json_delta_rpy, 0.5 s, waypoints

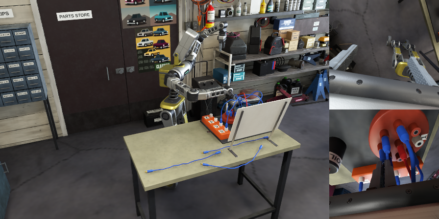R 571 -120 151, 26 29 -92, -73 68 1, 5. L 323 359 521, 0 0 -100, 0 -100 0, 110. Base. Camera 899 -2092 1151, -39 80 -45, 91 42 -4

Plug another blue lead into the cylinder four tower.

{"right": {"position": {"x": 1.4, "y": 0.1, "z": -1.6}, "grip": 0.02}, "left": {"position": {"x": 2.8, "y": 0.3, "z": -0.7}, "rotation": {"roll": 0.0, "pitch": 0.2, "yaw": 0.0}}, "base": {"forward": 0.1, "left": 0.0, "turn_left": 0.0}}
